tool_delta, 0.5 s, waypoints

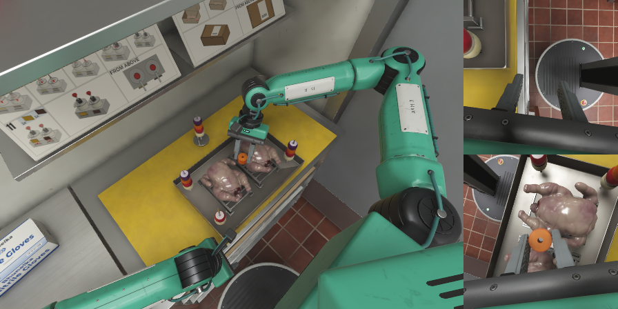R 34 657 390, -14 91 -39, -94 1 34, 31. L -12 764 111, 36 90 24, 56 0 -83, 49. Base. Camera 856, 0 86 52, 100 0 0

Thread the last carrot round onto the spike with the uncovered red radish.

R606516539509500479495 L499500500 B500500500
